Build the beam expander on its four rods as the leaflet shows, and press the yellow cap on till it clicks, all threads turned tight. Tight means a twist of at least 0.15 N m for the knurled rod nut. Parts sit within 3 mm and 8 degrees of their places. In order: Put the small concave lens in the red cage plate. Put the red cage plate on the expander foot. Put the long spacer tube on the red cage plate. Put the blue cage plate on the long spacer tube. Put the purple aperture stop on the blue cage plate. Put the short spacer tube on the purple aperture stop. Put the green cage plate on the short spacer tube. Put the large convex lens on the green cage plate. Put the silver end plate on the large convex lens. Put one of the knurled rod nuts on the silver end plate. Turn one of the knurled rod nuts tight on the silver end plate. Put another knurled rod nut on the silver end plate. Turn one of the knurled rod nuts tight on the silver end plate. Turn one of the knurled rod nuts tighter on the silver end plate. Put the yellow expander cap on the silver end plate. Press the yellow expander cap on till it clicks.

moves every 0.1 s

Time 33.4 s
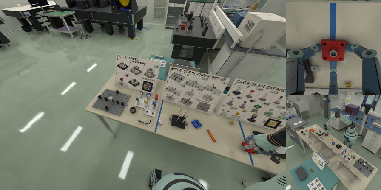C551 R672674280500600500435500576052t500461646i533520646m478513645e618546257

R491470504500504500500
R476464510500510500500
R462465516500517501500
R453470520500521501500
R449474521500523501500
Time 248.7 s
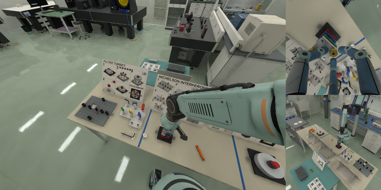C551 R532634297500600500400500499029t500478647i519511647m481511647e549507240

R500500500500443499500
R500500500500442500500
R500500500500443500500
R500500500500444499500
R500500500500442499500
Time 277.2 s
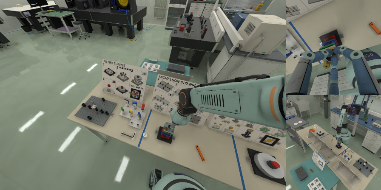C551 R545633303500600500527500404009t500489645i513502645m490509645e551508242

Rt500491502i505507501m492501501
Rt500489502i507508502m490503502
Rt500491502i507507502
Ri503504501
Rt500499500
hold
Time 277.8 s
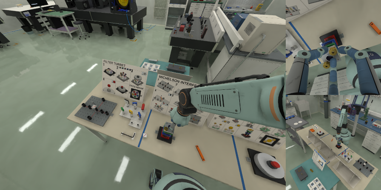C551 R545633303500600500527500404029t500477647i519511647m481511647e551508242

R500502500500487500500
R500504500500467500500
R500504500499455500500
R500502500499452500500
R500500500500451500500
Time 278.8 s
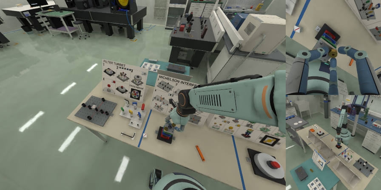C551 R545635303500600500598500480026t500479647i518511647m481510647e551508244

Rt500505500i495497500m505498500
Rt500506500i495497500m505497500
Rt500506499i499499499m501500499
Rt500502499i497498498m503498498
Rt500508495i488493493m513493493
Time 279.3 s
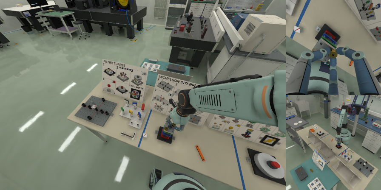C551 R545635304500600500598500480018t500483647i515508647m484509647e551508244

Rt500515492i479488488m521488488
Rt500519489i475486483m526486483
Rt500519490m525487484
Ri476488484
R500500497500500500500
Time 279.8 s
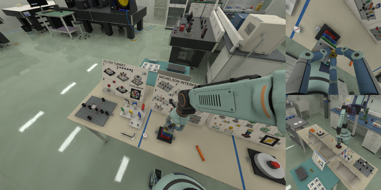C551 R545635303500600500598500480015t500484646i513507646m486508646e551508244

hold
hold
R500500498500505500500
R500500498500509500500
R500500498499510500500i475489484m524486484
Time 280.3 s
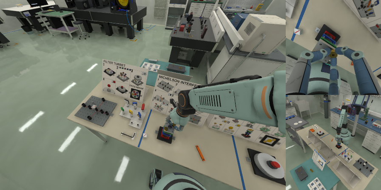C551 R545635303500600500596500473015t500484646i514506646m487509646e551508244

R500500498499511500500
R500500498500511500500i473491484
R500500498500511500500
R500500499500511500500i472493484m521484485
R500500499500512500500
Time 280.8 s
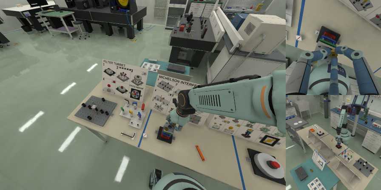C551 R545635303500600500589500455015t500485646i515504646m488510646e551508244

R500500499500512500500t500517491m520482485
R500500499500511500500i471495484
R500500499500511500500
R500500499500511500500m520480485
R500500499500512500500i470496483m519480484
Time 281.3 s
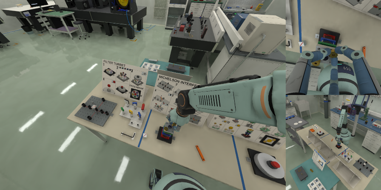C551 R545635303500600500579500439015t500485646i515504646m488510646e551508244

R500500499500512500500
R500500499500512500500i470497483m519479484
R500500498500512500500
R500500498500511500500t501517491i469498483
R499500499500511500500
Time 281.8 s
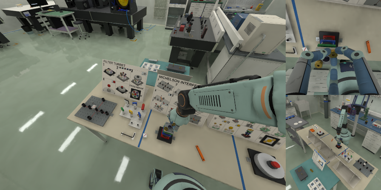C551 R545635303500600500566500425015t500485646i514505646m487509646e551508244

R499500499500512500500
R499500498500512501500
R499500498500512501500
R499500498499511500500
R499500499499507500500t501517491i469499483m519478484
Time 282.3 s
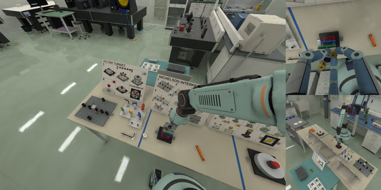C551 R545635303500600500551500414015t500485646i514505646m487509646e551508244

hold
R499500498500502500500
hold
hold
R499500500500500500500
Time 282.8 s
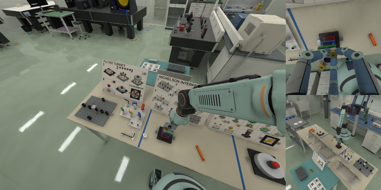C551 R545635303500600500551500414015t500485646i513507646m486509647e551508244

hold
R499500499
hold
R500500500500500500500
hold
hold
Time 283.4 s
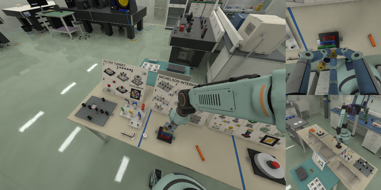C551 R545635304500600499552499415015t500485646i512508646m485509647e551508245

hold
R500500500500500500500
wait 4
Rt500510496i483497492m513489492
Rt500501500i498500500m501499500
Rt500498500i502501500m499501500
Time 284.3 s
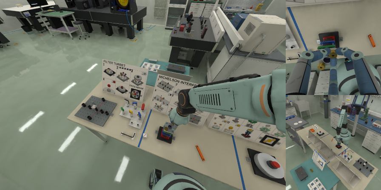C551 R545635304500600499553499415017t500484646i513507647m484510647e551508245

Rt500496500i503503500m497501500
Rt500493499i507505499m494502499
Rt500493500i507505500m494503500
Rt500496500i505503500m494502500
Ri502501500
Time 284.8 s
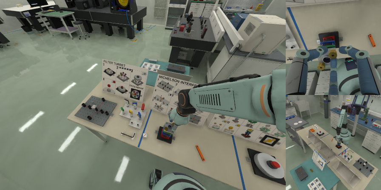C551 R545635304500600499553499415032t500476646i521513647m479513646e551508245

Rm496501500
hold
hold
R501485496500504500500m499499501
R502469492t500492500i507503500m492503501
R505455488m495503500
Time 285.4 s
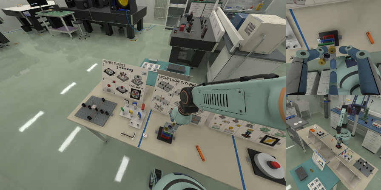C551 R546628302500600500550500413037t500474646i522513646m475514647e551507238

R508448486i506503500
R506443490500499500500m500501500
R503443497499495500500
R504458508499483500500
R508475519499470500500
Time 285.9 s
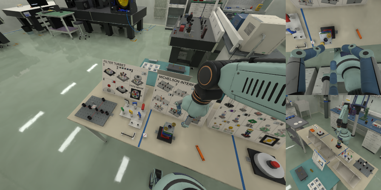C551 R548601300500600501559501419048t500468646i528516646m472516647e552505219

R511490524499464499500
R512498525499463499500
R512501524500462500500
R512501524500461500500
R512501524500462499500
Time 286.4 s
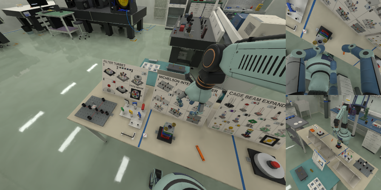C551 R555599313500600500597500477048t500468646i528516646m472516647e552506231

R512502525500462499500
R512502525500462500500
R512501524500462500500
R512501524501462500500
R512501524501462500500
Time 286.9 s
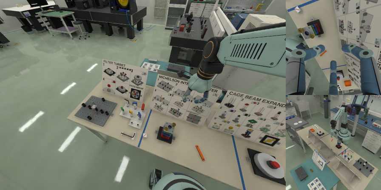C551 R561599326500600500589500546048t500468646i528516646m472516647e554508244

R512501524500462500500
R512501525500461499500
R512502525500461499500
R511502524500463500500
R512501524500462500500
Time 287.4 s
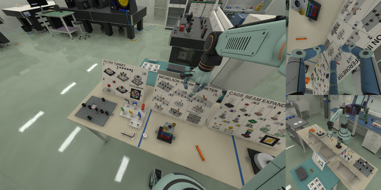C551 R568600339500600500536500593048t500468646i528516646m472516647e556513256

R512501523500462500500
R512501524501462500500
R512502525501462500500
R512502524500462499500
R512501524500462499500
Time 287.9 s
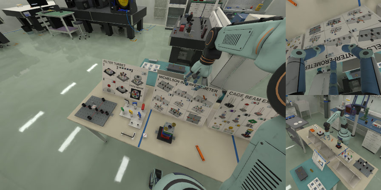C551 R575601352500600500466500594048t500468646i528516646m472516647e560519268

R511501524500463500500
R511501524500462500500
R512502524501462500500
R512502524501463500500
R512501524500462499500
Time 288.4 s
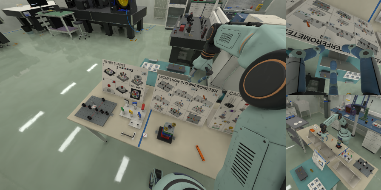C551 R581601365499600500413499549048t500468646i528516646m472516647e564529281

R512501524500462499500
R512502524500462500500
R512502524500462500500
R512505524501462500500
R512512523501464500500
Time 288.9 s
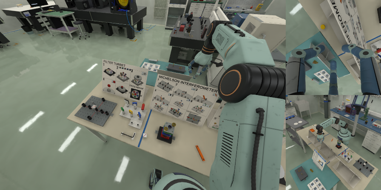C551 R588602378499600500402499480048t500468646i528516646m472516647e568545294

R513529518500474500500
R512544511500485499500
R508541505
R505530501501498500500
R502515500
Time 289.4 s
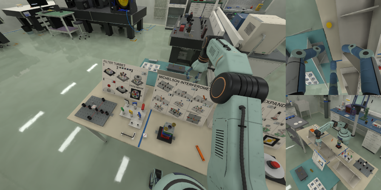C551 R593620383500600500411499454048t500468646i528516646m472516647e571555300

R501505500
hold
hold
R507512500
R514526499
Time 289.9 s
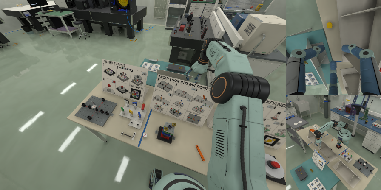C551 R595623384500600500411500454048t500468646i528516646m472516647e572555300

R520539498
R522546498
R519551499
R516552499500501499500
R511552499
